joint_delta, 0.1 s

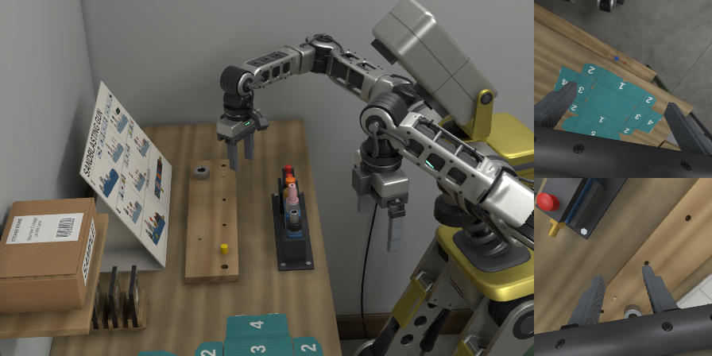R joints 108 73 -99 105 -83 96 -94, 404 -369 124, 0 0 -100, 82 57 0, 47. L joints 147 52 -107 96 128 -115 47, 350 270 355, 0 0 -100, 0 100 0, 110. Torso joints 375. Camera 891 1368 1244, -25 -80 -55, -95 32 -3

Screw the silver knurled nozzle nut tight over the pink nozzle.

R462492493397470467303500
